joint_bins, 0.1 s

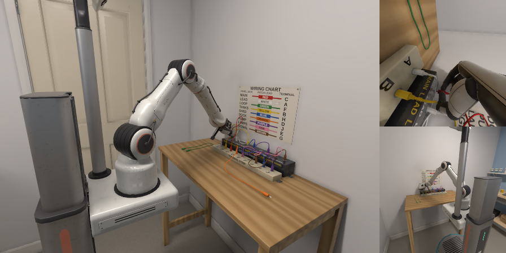R joints -21 39 95 -23 -24 -39, 821 308 96, 82 -14 -55, 18 98 1, 0, tips 24 52 155, 26 79 157, 9 63 91, -14 60 81, -31 58 73. Torso joints 556. Base. Camera -81 -642 472, 48 84 -24, 87 -50 1

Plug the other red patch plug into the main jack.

128 128 128 128 128 128 1 128 128 128 128 128 128 128 128 128 128 128 128 128 128 128 128 128 128 128
